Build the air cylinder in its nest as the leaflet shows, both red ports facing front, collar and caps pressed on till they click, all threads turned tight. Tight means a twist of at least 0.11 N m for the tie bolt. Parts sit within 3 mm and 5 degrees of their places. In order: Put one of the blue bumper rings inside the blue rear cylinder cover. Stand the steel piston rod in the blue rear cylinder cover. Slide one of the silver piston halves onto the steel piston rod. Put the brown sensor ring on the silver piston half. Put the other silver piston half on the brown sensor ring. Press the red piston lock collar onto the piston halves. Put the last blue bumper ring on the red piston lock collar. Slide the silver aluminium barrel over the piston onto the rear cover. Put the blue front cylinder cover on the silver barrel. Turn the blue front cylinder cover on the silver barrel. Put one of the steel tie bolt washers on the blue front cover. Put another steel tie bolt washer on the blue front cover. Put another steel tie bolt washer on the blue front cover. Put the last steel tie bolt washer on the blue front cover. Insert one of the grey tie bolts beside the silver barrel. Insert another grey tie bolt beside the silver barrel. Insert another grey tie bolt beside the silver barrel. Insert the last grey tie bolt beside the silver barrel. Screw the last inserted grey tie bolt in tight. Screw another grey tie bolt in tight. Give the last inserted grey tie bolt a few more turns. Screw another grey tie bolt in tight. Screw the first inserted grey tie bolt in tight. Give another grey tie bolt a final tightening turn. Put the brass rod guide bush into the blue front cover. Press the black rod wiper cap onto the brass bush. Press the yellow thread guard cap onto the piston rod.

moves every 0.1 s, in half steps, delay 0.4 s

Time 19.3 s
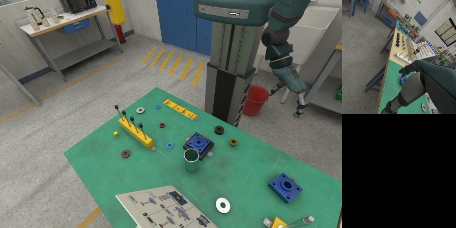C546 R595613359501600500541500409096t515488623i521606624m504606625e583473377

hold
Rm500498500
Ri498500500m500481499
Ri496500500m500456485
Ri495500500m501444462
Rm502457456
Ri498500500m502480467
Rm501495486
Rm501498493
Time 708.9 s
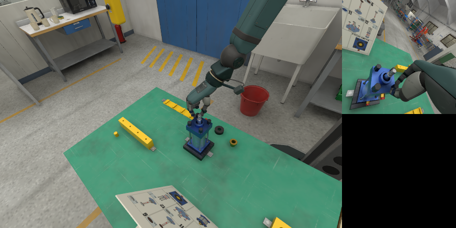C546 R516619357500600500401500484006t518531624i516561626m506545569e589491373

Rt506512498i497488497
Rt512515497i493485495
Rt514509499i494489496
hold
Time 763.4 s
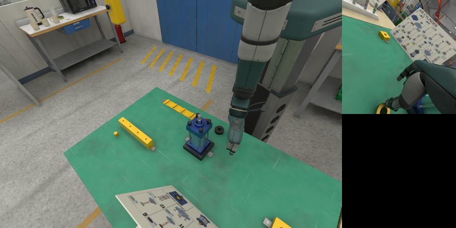C546 R550651339500600500457500409037t515508624i515577625m507543574e546517338

R506500512
hold
hold
R490500478
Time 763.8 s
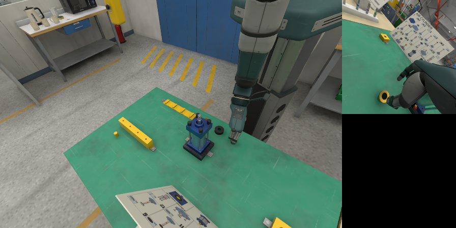C546 R554645348500600500457500410031t515514624i515577625m507543574e545514338

R480500458
R482498462
R492498482
R506500512
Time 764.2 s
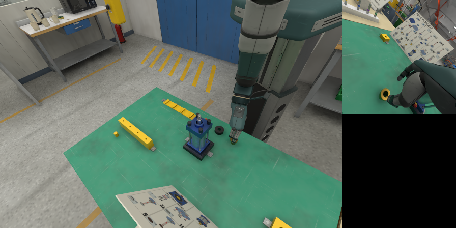C546 R554645348500600500457500410029t515516624i515577625m507543574e545515338

R518500536
R521500548
R520500544
R512500528
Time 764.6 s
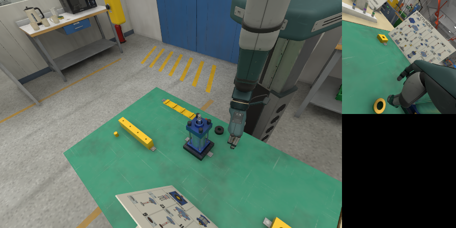C546 R551645342500600500457500410029t515516624i515577625m507543574e545511338

hold
hold
hold
hold
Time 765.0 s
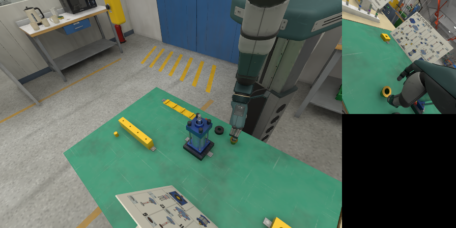C546 R555645351500600500457500410029t515516624i515577625m507543574e545515338

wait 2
R492500482
R484502466498500500500
R480502458
R482504458
R484508462
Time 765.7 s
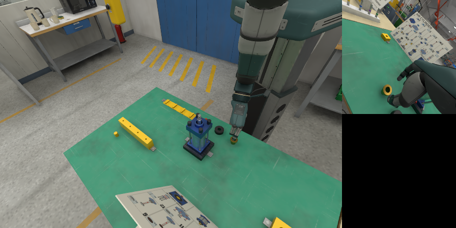C546 R555645351500600500457500410029t515516624i515577625m507543574e545516338

R488518470500498500500
R494536482
R500548494
R504540504
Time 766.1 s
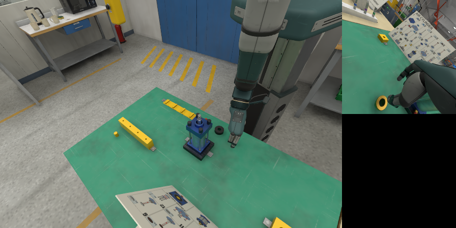C546 R551646342500600499457500410029t515516624i515577625m507543574e545513338

R506524510
R508510518
R508502520
R508500520
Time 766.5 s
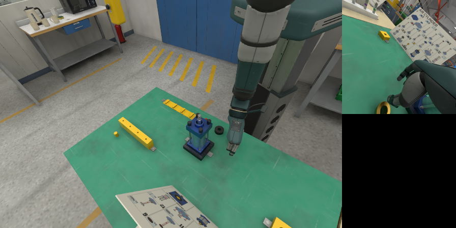C546 R551654339500600500457500410029t515516624i515577625m507543574e546518338

R508502520
R508500518
R508500518
R508500520
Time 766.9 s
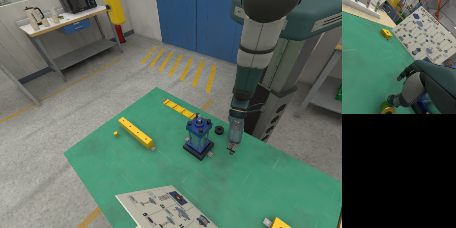C546 R552656342500600500457500410029t515516624i515577625m507543574e546522338

R508500522
R508500520
R508502518
R506502512t500500501
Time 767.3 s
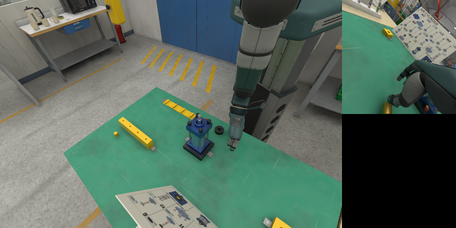C546 R554656346500600500457500410029t515517624i515577625m507543574e546524338

R502500504
hold
hold
Rt500505499i500497500
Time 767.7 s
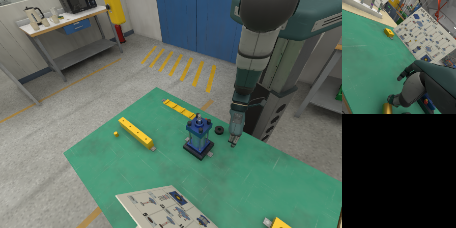C546 R555656350500600500457500410029t515517624i515577625m507543574e546526339

Rt500506499i500495500
Rt500506499
Rt500504500i500495500
Rt500503500i500495500
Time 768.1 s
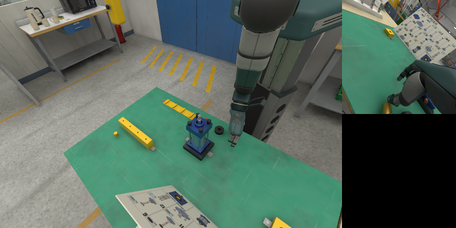C546 R555656350500600500457500410029t515517625i515577625m507543574e546527339

Rt500503500i500495500
Rt500503500i500495500
Rt500504500i500495500
Ri500495500
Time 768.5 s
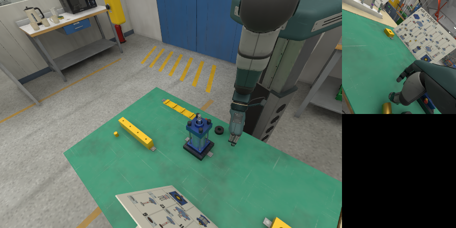C546 R555656350500600500457500410020t515522624i515572625m507543574e546527339

Rt500504500i500495500
Rt500504500i500495500
Rt500504500i500495500
Rt500504500i501495500
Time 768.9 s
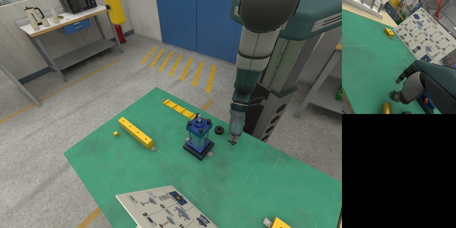C546 R555656350500600500457500410013t515527624i516565625m507543574e546527339

Rt500504500i501495500
Rt500504500i501495500
Rt499504500i500495500
Rt499504500i500495500
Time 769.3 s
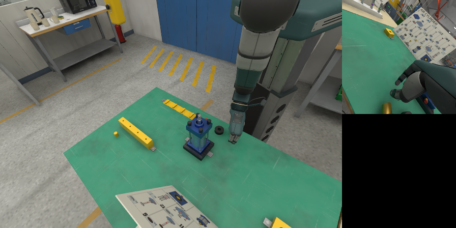C546 R555656350500600500457500410006t516531624i516559626m507543574e546527339

Rt499504500
Rt500504500
Rt500505500
Rt500505500
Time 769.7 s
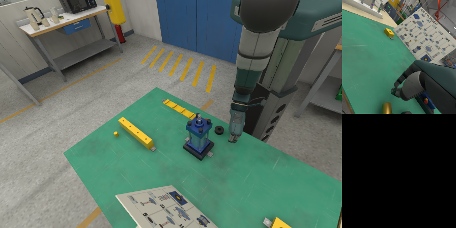C546 R555656350500600500457500410000t516535624i517554626m507543574e546527339

Rt500503499i500497499
Rt501504499i501496499m500500498
Rm500500497
Rt501501499i500501500m500500498
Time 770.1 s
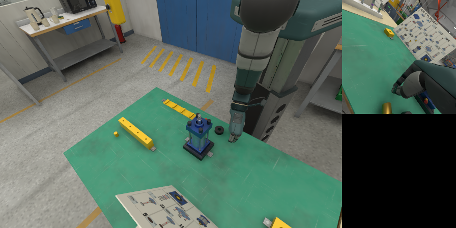C546 R555656350500600500457500410000t515539625i517551625m507543574e546527339

Rt500491500i498512502m500500501
Rt500481500i498525502m500500502
Rt500479500i498526501m500500503
Ri499522499
Ri500508498
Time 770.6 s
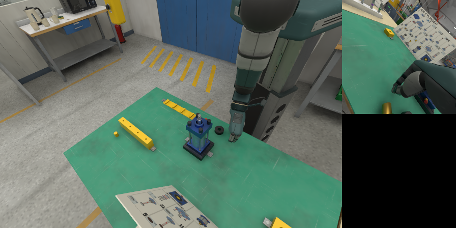C546 R555656350500600500457500410000t515539625i517550625m507543572e546527339

hold
hold
hold
hold
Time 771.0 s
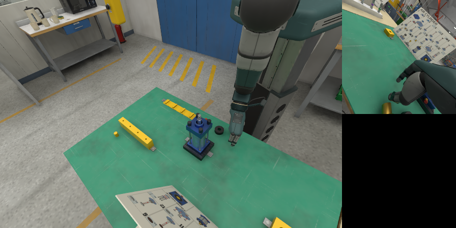C546 R555656350500600500457500410025t515519625i515575627m507543574e546527339

hold
R494500488
R488498474
R486498468
R486500468
R486498468
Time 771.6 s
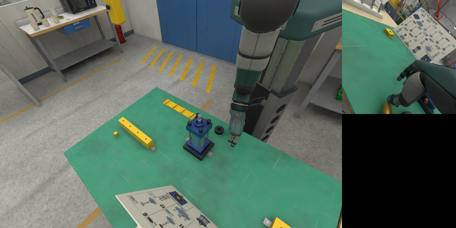C546 R555656350500600500457500410029t515516625i515577626m507543575e546527339

R486496470
R488486476
R492474486
R496456500
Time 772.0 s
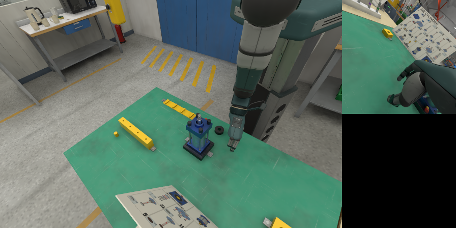C546 R553656344500600500457500410029t515516625i515577626m507543575e546524338

R502446514
R510462530500502500500
R518484544
R521496550
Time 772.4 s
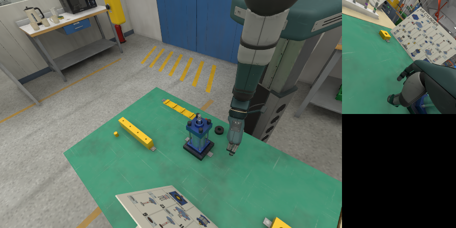C546 R551654339500600500457500410029t515516625i515577626m507543575e546518338

R521498548
R514500530
hold
hold
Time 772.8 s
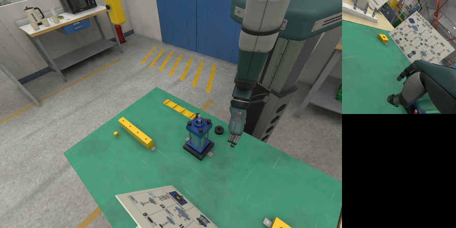C546 R552645345500600500457500410029t515516625i515577626m507543575e545513338

hold
R502500500496508494500
R504500500492516490500
R506500500488522486500
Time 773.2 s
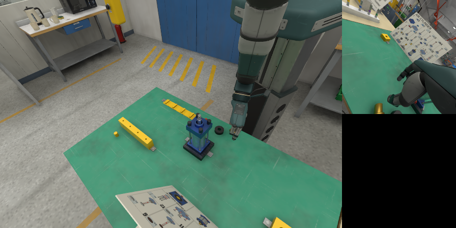C546 R555645351500600500456500410029t515516625i515577626m507543575e545516338

R508500500484526484500
R510500500480528484500
R512502500478526484500
R512502498476524484500
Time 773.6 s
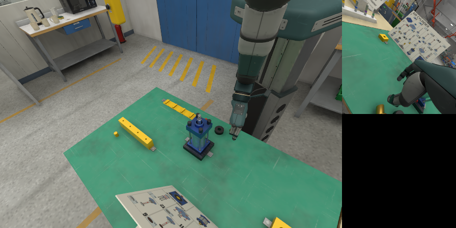C546 R556645351503600497451499413029t515516625i515577626m507543575e545517338

R512502500474524484500
R514502500472522486500
R514502500470520486500
R514504500470516486500
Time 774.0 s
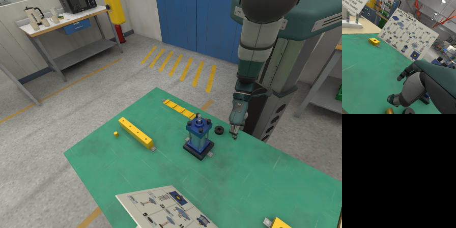C546 R558645350514597482435495425029t515516625i515577626m507543575e546523338

R516504500470514488500
R512502500474510490500
R508502500482506494500
R504502500490502498500
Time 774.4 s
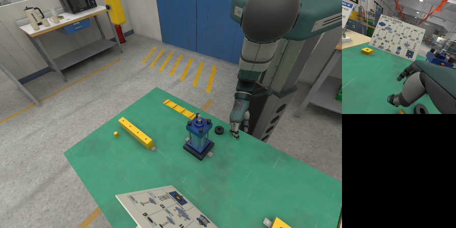C546 R561645349520589460422490438029t515516625i515577626m507543575e548534339

hold
hold
B499500500
B491500500
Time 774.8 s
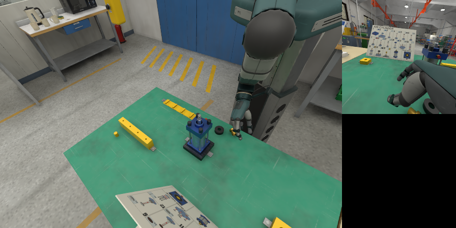C546 R564645349523579443417486447029t515516625i515577626m507543575e552544341

B476500500
R504498502 B461500500
B451500500
B448500500
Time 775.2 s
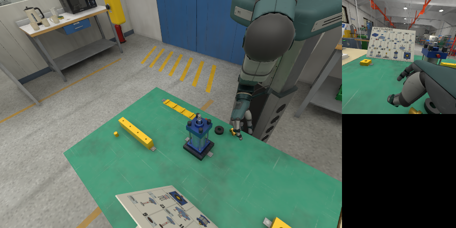C546 R564645349523578442417485447029t515516625i515577626m507543575e552545341

B452500499
B463500499
B478500500
hold
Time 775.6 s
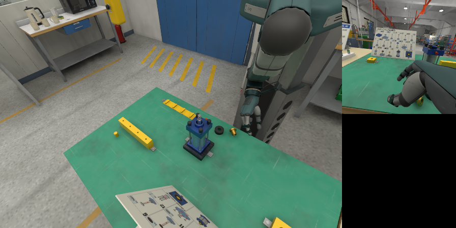C546 R578645355523578442417485447029t515516625i515577626m507543575e566545348

hold
hold
hold
hold
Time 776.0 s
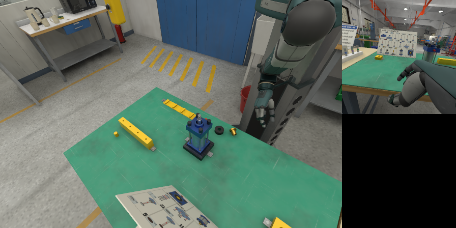C546 R593645362523578442417485447029t515516625i515577626m507543575e580545355

R484502508500508500500t500501500
R464504514500516500500
R446506521500524500500
R436508525500528500500
